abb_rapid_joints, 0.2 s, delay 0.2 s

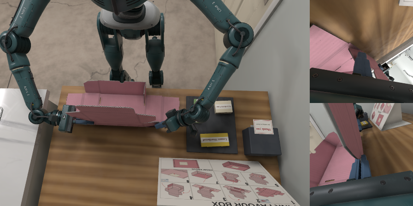R joints 57 38 -82 58 -21 64 -110, 529 -118 67, 1 97 -25, 100 -1 0, 2. L joints 70 47 -93 75 -49 48 -136, 533 171 48, 10 -72 -69, 63 -49 60, 0. Torso joints 468. Base. Camera 724 186 920, -32 -4 -95, -5 100 -3
T_ROB_R: MoveAbsJ [57.1,37.5,-81.8,57.7,-21.1,64.2,-110.0], vmax, fine, tool0;
T_ROB_R: g_MoveTo 2.4;
T_ROB_L: MoveAbsJ [69.5,47.0,-93.4,74.9,-49.3,48.2,-136.0], vmax, fine, tool0;
T_ROB_L: g_MoveTo 0.0;
Set_torso [468.4];
Set_base [0.0,0.0,0.0];

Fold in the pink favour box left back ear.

T_ROB_R: MoveAbsJ [57.3,37.7,-82.0,58.1,-21.4,63.6,-109.9], vmax, fine, tool0;
T_ROB_R: g_MoveTo 0.0;
T_ROB_L: MoveAbsJ [79.1,54.1,-109.9,99.3,-77.2,22.6,-117.0], vmax, fine, tool0;
Set_base [-0.2,0.0,0.0];
